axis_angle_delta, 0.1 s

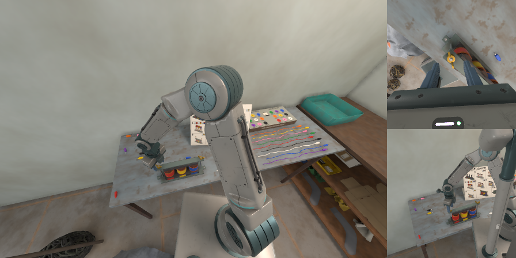R 289 372 179, 0 0 -100, 92 -39 1, 48. Base. Head 6 49. Camera 1 159 812, 66 7 -75, 10 -99 0

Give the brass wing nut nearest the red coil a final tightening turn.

position: -0.2 0.5 -2.2; rotation: 0.08 -0.03 1.00 1.4
base: 0.0 0.0 0.0
head: 0.2 0.0
